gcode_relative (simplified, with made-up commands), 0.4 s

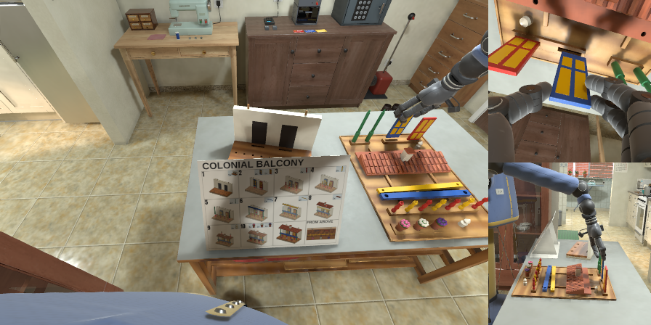R 1033 -319 949, 31 14 -94, -58 81 -6, 46, tips 0 -35 176, 15 29 177, -15 38 178. Base. Camera 131 23 1483, 60 25 -76, 38 -93 -1

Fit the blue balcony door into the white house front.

G91 G1 X-66.7 Y46.5 Z32.7 A-0.1 B0.1 C-1.0 S30.5
